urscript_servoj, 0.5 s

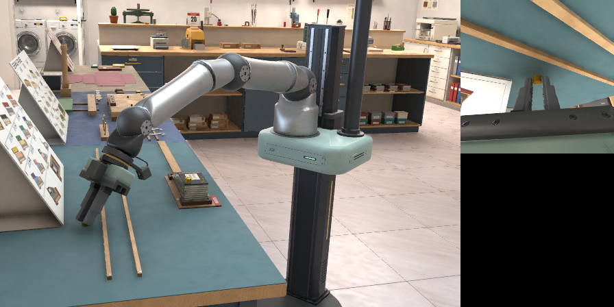R joints 0 74 1 36 -4 34 5, 902 3 28, 60 -2 -80, 3 100 -1, 14. Torso joints 529. Camera 1544 837 471, -78 -57 -28, -60 80 4
servoj([-0.0082, 1.2854, 0.0113, 0.6219, -0.0721, 0.5886, 0.0849])
rq_move(222)
set_torso([0.529])

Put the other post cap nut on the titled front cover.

servoj([0.2820, 0.9955, 0.3949, 1.2263, -0.0690, 0.4164, -0.4901])
rq_move(232)
